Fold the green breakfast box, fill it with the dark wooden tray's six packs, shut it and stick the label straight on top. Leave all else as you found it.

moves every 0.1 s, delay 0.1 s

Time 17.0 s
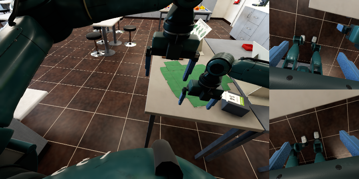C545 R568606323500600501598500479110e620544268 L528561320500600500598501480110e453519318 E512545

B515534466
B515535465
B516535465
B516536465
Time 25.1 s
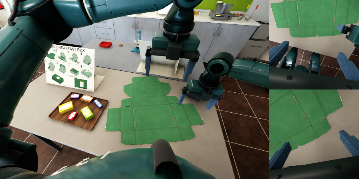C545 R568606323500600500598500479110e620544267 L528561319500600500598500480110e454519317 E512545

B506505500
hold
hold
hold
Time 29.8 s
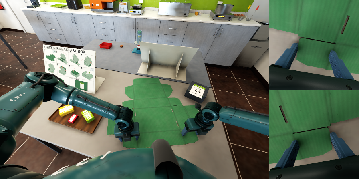C545 R575653309494600500600506507071e623564258 L496653305505600501600495507070e424567314 E512545

R494501479499505501500 L501501493500505498500
R493501479499505501500e505498492 L501501492499505498500
R493501479499504502500e506497491 L501501492499505498500
R492501479499504503500 L501501491499505498500
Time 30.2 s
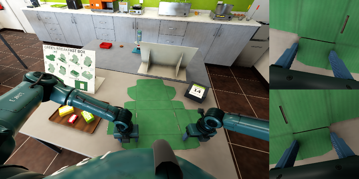C545 R575653301495600501600505500072e625563254 L495653303506600501600494500070e423567314 E512545

R492501479499505503500 L501501491499504498500
R492500480499505503500 L502499491499504498500
R492493486 L503492493499503497500
R493485494499501505500 L505484497499501495500
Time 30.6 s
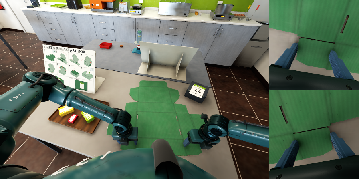C545 R574652294495600501600506494072e628562250 L494652300506600500600494494071e422566314 E512545

R492480500500500507500 L508480499499500493500e491489500
R490480501500500509500 L510479499499500492500
R488481501501500510500 L512480499499500490500
R486481501501500510500 L513481499499501489500
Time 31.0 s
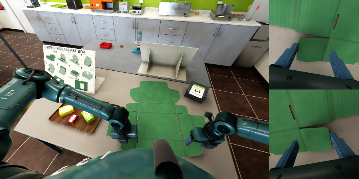C545 R572644294485599501599515494072e630559246 L496644300514599499599486495071e418562313 E512545

R484482501501499510500 L515482499500501490500
R482484501501499510492 L518484499500500490493
R477487501500500509500 L523485499499500491500
R471489502500500509481 L528488499499501491480
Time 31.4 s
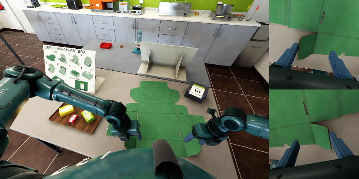C545 R567636295476597502597524494065e631557245 L502635300525597499597475495065e417560314 E512545

R468497502500500510500 L531497499499501490500e511505504
R469506502501500511484e495508509 L530506499499500490484
R473516502501500511500 L526516499498500491500
R478523502501499510500 L522522499498500491500
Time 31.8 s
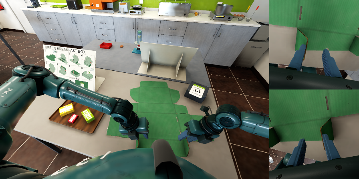C545 R554635295464593502593537494040e629559249 L513635299536593498593464495040e422563315 E512545

R481522502501499509496 L519522499499500490496
R485520501501500508500 L514520498500500491500
R488522500501500508500 L512522499500500492500
R491522501501500507500 L511522500500500493500
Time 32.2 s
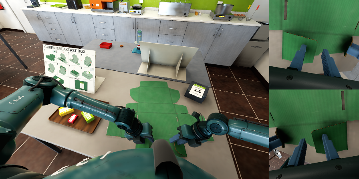C545 R547645296452588502587548495036e627566250 L521644298548588497588452495036e423572311 E512545

R495514501 L506513500500500496500
R499502500500500500504 L501502500500500499504
R503489500500500496500 L496488500500500504500
R508476499499500491512 L490476501500500510511e505477512
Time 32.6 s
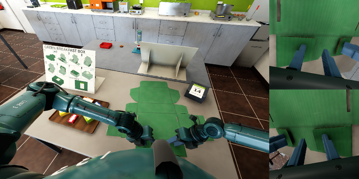C545 R546646295451587503587549495040e626567250 L521646298549587497587451495040e423573311 E512545

R514469499499501487500 L485470502501500513500
R518470499499500485512 L482470501501500515512
R517470499499500485500e501479508 L483469501500500516500
R517471501498500485505 L483471503500500516505
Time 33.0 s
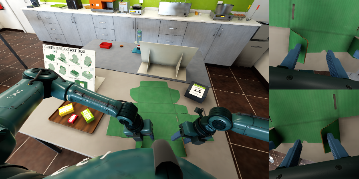C545 R553633295471596502595529494060e628558252 L514632299530595498595470495061e426561316 E512545

R529483512499500489500 L472482515501500512500
R542496523499500493500 L461496527501500507503
R548502528499500495500 L456502533500500505500e464487489
R549503529500500495505 L455504534500500505500e466485488
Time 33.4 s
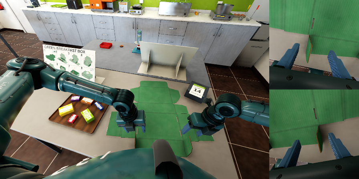C545 R570629303484599501598516494062e629554251 L499628309517599499598483495065e417554315 E512545

R549503528500500495500 L455503534500500505500
R549504528500500495500 L456504534500500505505
R547509528500500495500 L456510533501500505500
R543517525500500496500 L460518530501500504500
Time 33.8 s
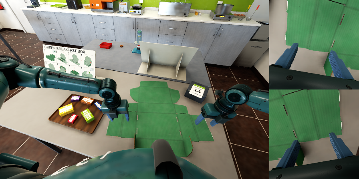C545 R591631316490600500599510494067e629553252 L480631324510600499599490494070e405550308 E512545

R529533516500500497500e493511510 L474533520500500503500
R514544507501500498503e492514510 L488543509
R504532502 L496530502
L499510500
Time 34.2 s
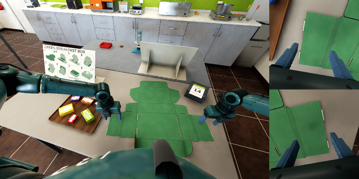C545 R599645320493600500600507494070e626558256 L472645329507600499600493494070e404556307 E512545

hold
R500500499
hold
hold
hold
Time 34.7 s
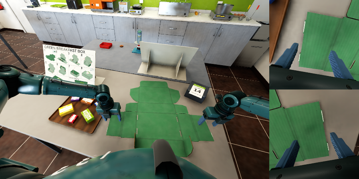C545 R599645320493600501600507494070e626558256 L472645329507600499600493495070e404556307 E512545

hold
hold
L501500500
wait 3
R499516501 L501516499
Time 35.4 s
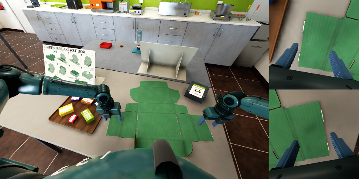C545 R599645320493600501600507494070e626558256 L472645329507600499600493495070e404556307 E512545

R498529502 L501529499e509512503
R497522501 L502522500
R496507500 L504507500
R494502500500499500500 L507503500
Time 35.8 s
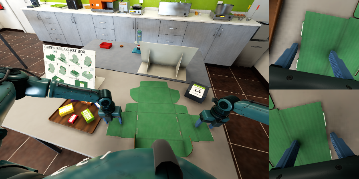C545 R598653321493600501600507494071e623562259 L473653329506600500600494495071e408559309 E512545

R491502501 L510503500
R492502501
R496500501 L508501499
R496493500500500503500 L506494499500501496500
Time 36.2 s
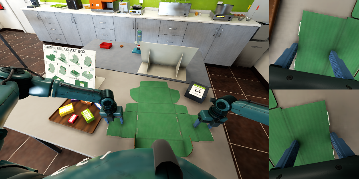C545 R596653321494600500600506495071e623562259 L474653329504600500600496495072e409560310 E512545

R496485500500500504500 L507486499500501494500
R493479501501500506500 L508479500500501493500
R491478501501500508500 L509477500500500492500
R488480501501500509500 L511479500500500490500
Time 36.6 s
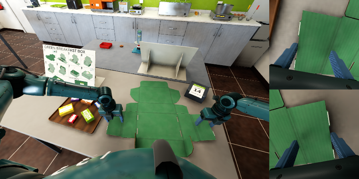C545 R596646321488599501599512494072e625560256 L475646329511599500599489495072e405557308 E512545

R486481501501499510500 L514480500499501489500
R484482502501499510500 L516480499499501490500
R482483502500500509500 L519482499500500491500
R476486502500500507500e500495503 L524486499500500493500e505496504
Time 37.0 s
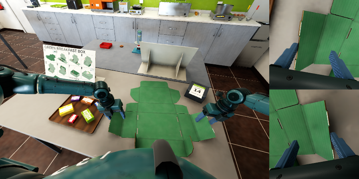C545 R591638321477597501597523494072e627558254 L480637329522597499597478495072e402555306 E512545

R471490502 L529489499
R467494502 L533493498
R469499502 L531499499
R480503502 L520504499
